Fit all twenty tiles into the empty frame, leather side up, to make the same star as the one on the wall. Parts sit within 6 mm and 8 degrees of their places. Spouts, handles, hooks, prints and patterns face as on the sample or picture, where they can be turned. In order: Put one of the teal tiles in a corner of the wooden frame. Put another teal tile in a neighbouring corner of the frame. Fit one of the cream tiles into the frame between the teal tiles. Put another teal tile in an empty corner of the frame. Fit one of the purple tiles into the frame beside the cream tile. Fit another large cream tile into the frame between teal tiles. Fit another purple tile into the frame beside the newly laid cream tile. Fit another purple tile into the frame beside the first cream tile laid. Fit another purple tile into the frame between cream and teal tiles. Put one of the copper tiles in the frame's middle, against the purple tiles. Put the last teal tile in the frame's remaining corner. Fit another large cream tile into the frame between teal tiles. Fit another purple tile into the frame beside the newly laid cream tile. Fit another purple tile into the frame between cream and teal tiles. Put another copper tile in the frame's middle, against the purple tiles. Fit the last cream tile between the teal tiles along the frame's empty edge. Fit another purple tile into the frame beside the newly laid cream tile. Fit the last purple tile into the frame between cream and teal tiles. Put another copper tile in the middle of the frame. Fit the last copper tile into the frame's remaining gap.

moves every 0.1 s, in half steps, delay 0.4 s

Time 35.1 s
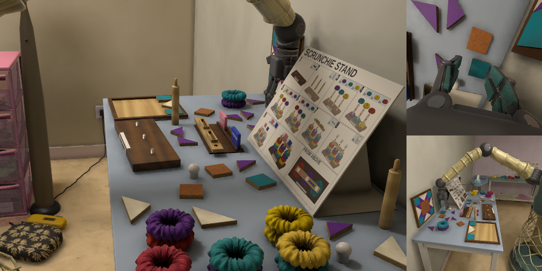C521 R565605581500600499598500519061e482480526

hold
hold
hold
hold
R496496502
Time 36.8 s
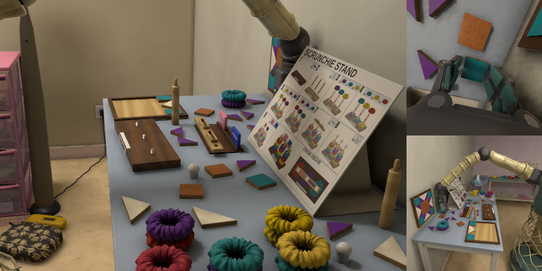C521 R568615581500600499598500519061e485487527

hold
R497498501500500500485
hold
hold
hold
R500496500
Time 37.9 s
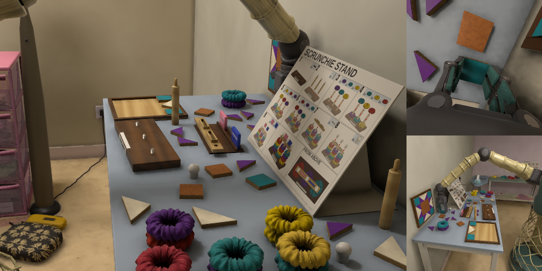C521 R567616581500600499598500519049e485488527

R395472536500498500500
R381484539
R377492541499498502500
R374498542
R374498542501498503500
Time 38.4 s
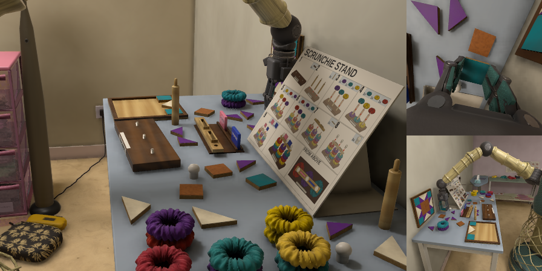C521 R556605585501600500598499519049e477471529

R373498543502496501500
R374498544e438462547
R374500544499498502500
R376500543499498502500
R375500540499496502500
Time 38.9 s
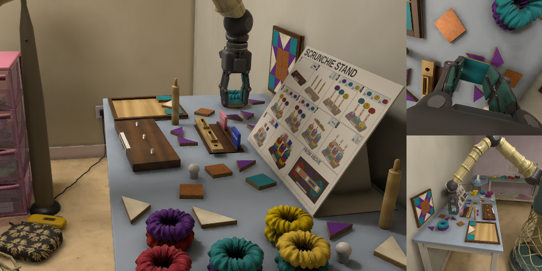C521 R522603597501600500598499522049e461457538

R375498540
R376498543502498501500
R374500544502498501500
R376500543499496502500
R377500541
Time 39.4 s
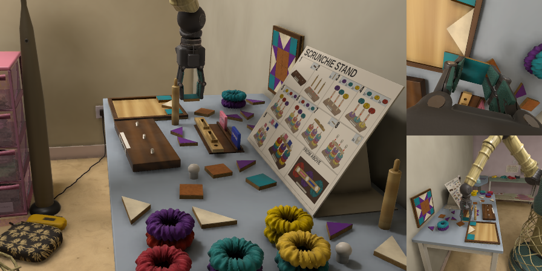C521 R487603609501600500597499524049e442448552

R379502541
R387506536502498501500
R409514529
R435522523
R466526513
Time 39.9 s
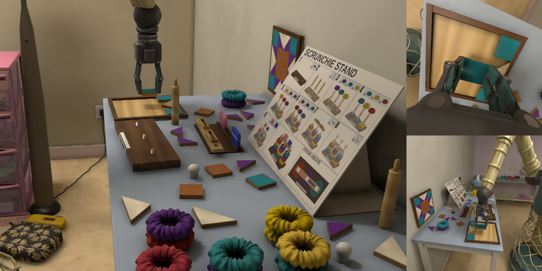C521 R452603621501600500596499526049e421444564

R489524505
R500514500
hold
hold
hold
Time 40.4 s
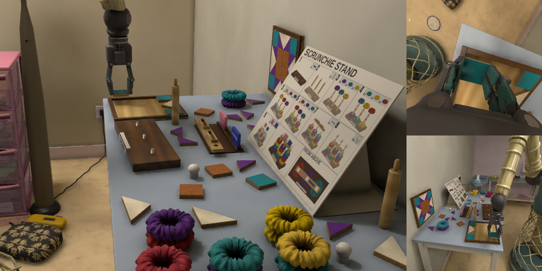C521 R434609627501600500596499527049e413446572

hold
hold
R501500498
hold
hold
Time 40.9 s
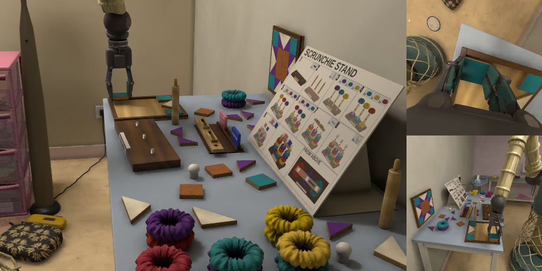C521 R434610627501600500596499527049e413447572

hold
R500506500
R499512502498500499500
R499516502
R497516501
hold
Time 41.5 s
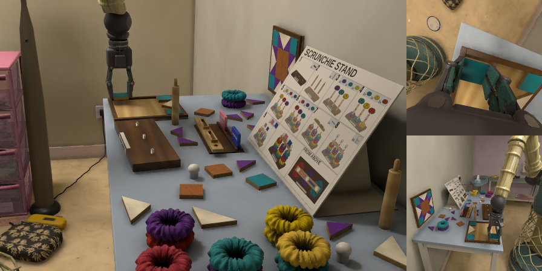C521 R434610627501600500596499527049e414447572

R497502501
R496500502
hold
hold
hold
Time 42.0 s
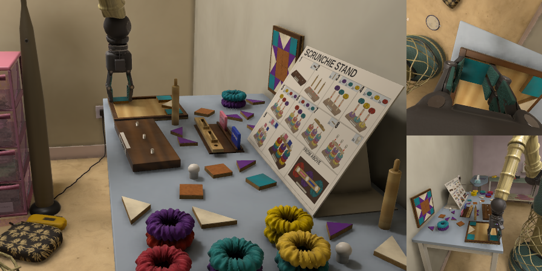C521 R434613627501600500596499527049e413449574

R500500500500500500510
R499500502500500500509
hold
hold
R498490499
R498476499
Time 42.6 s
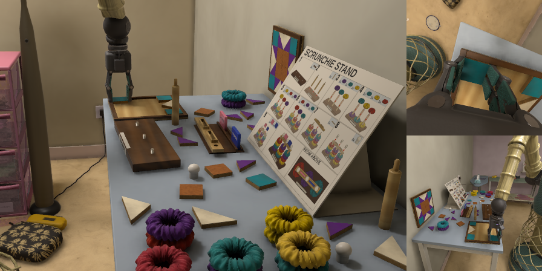C521 R434614627501600500596499527054e413449574

R513464499500502500500
R537458503500506500500
R570462507500520500500e522490479
R602472510499540502500e531504487
R620482513500556500500
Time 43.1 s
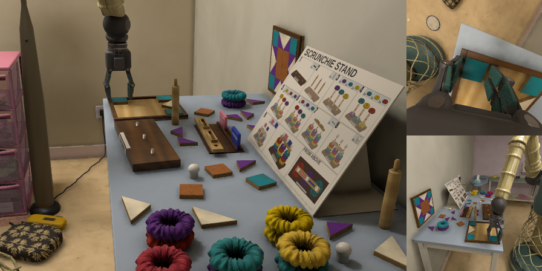C521 R434610627501600500596499527059e412446572

R627488513500566500500
R629490514500572500500
R630492512501574498500
R630494512501574498500
R629494514501574498500
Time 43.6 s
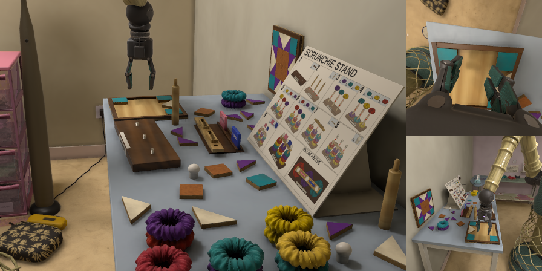C521 R459602630501600499600499492059e421448569

R629492514499574497500
R627492513499572497500
R627494513501572498500
R630494512501574498500
R630494512499574497500
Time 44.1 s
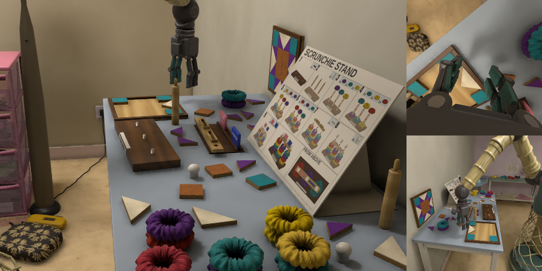C521 R495600633500600500571500429058e430461575

R629498514499572497500
R622504514501566498500
R609512512501556498500
R583526506501540498500
R548544504501524498500
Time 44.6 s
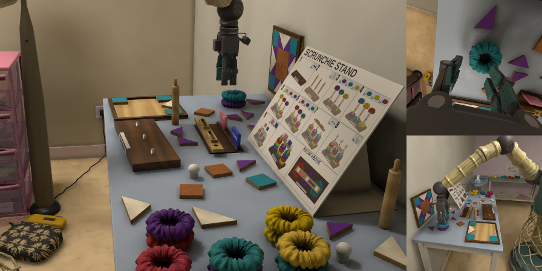C521 R527597636500600499515499401058e441478579

R521546505501512498500
R505536503
R500522500
R498508499501500498500
hold
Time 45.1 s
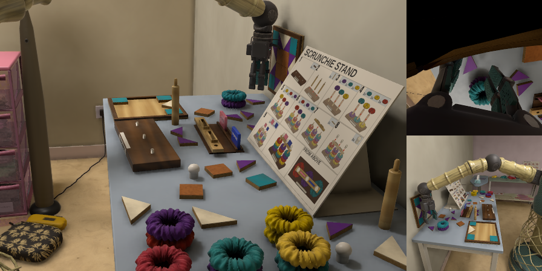C521 R553604638500600499468499405058e458507577

R497498501
hold
hold
hold
hold
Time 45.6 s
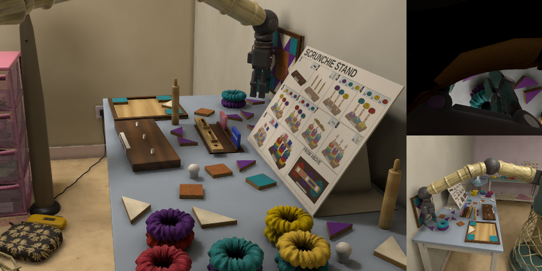C521 R553608638501600500467500405058e458508578

R497498501
hold
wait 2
R499506502500500500487
R499512502
R498516499
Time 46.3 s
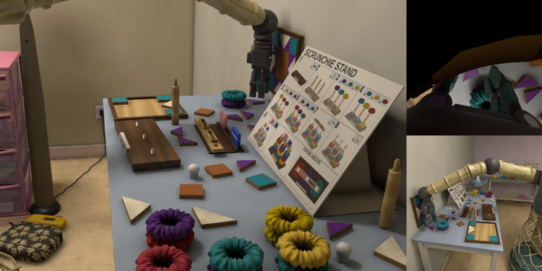C521 R553608638501600500467500405058e457508578

R498518499
R498520499
R500520500
R500514500
R500508500
hold
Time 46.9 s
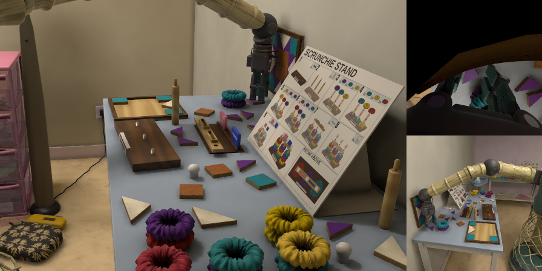C521 R553613639501600500467500405046e458511578

hold
hold
R497500501500500500486
hold
R500498500
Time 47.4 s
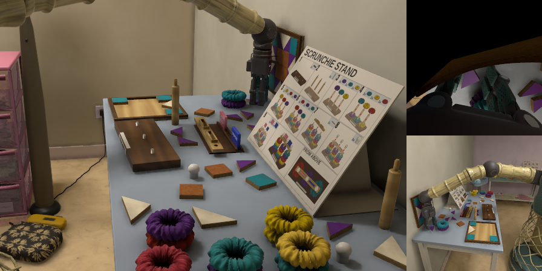C521 R553616639501600500467500405046e458513578

hold
R500492500
R498478499500500500496
R496456499
R494430498498502499500
R478424492e468432507
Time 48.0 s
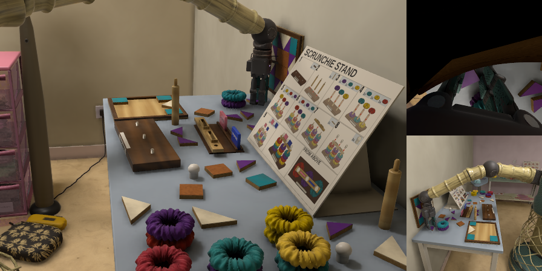C521 R553616639501600500467500405034e458513578

R450436480500504500500e448406512
R420456469500506500500
R398472458499506502500
R387488453499508502500
R385500452497508501500
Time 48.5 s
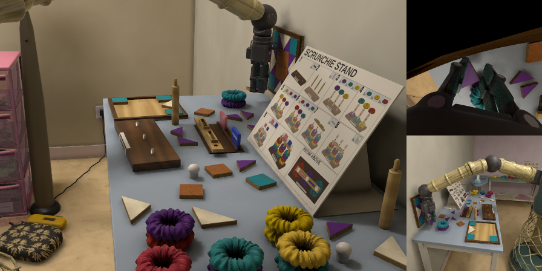C521 R550601637501600500466500406034e451495579

R385506452497506501500
R385510452499508502500
R383512451498508503500e430446500
R385516452498506503500e431454501
R388522454499506502500
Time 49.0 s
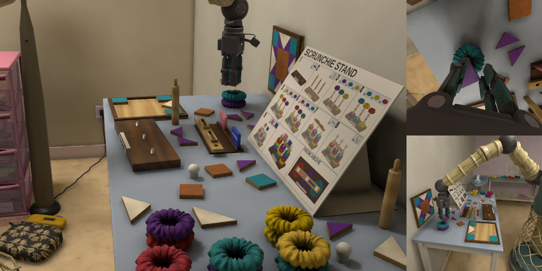C521 R521597625502600500460501408034e429468580

R393524458499506502500
R410528462499506502500
R434534472
R460536484499502502500
R485528494
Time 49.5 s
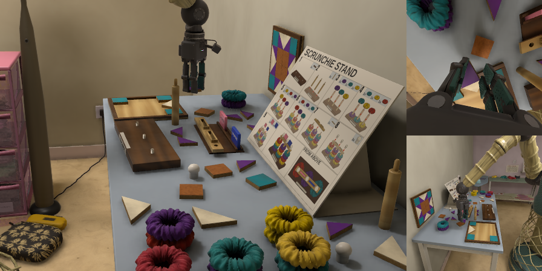C521 R493600614502600500454501411034e415457580

R496518499
R499508502
hold
hold
hold
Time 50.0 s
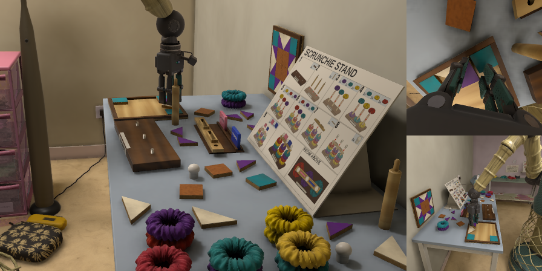C521 R478609607501600500451500413034e410455580

R500504500
R497510501
R497514501
R500512500
R503506499
R506502499
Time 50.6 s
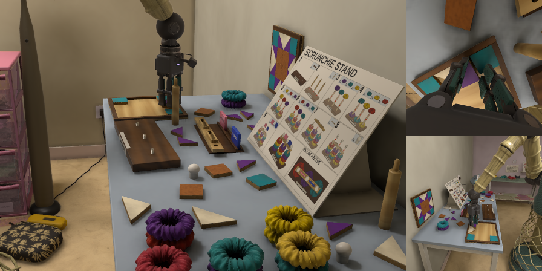C521 R478610607501600500452500413034e411456581

R506500499
R503500499
hold
R500500500
hold
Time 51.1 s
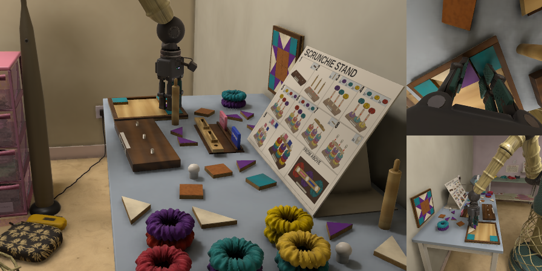C521 R478613607501600500452500413034e413457581

hold
R500500500500500500521
hold
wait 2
R498496499
R498482499
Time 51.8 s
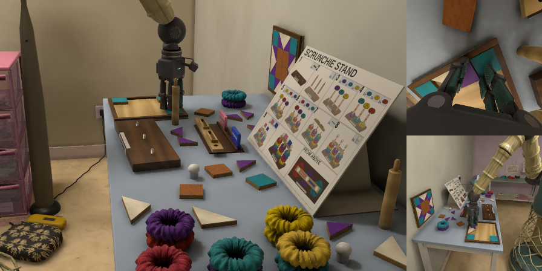C521 R479613607501600500452500413042e413457581

R500462500
R500430500
R500400500
R499380502e456432455
R499378502e462432447
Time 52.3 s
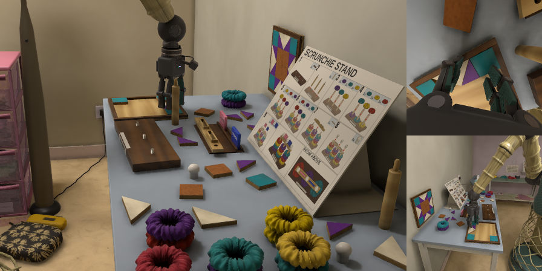C521 R479610607501600500451500413055e412456581

R501394498e464448458
R500416500e476458461
R499444502e494468467
R500466500e503480475
R502486501
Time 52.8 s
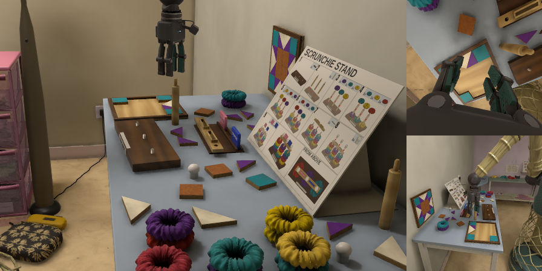C521 R479581607501600500451501413055e401441571

hold
R499500502
hold
B500500499
B500500491
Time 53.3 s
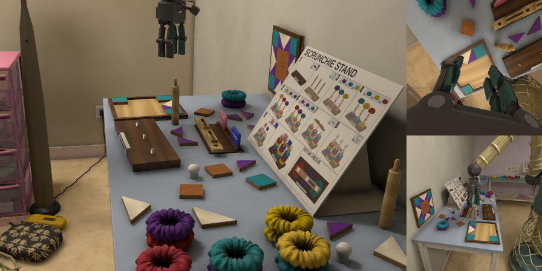C521 R479570607501600500451500413055e398433563

B500500477
R501500496 B500500462
R502500494 B500500449
B500500439
R501498498 B500500433
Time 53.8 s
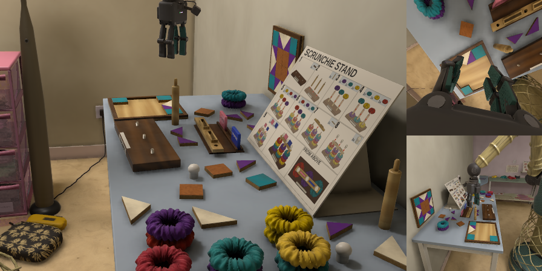C521 R482570602501600499449500414055e400434561

R499498497 B500500432
B500500435
B500500443
B500500454
R499500504 B500500467
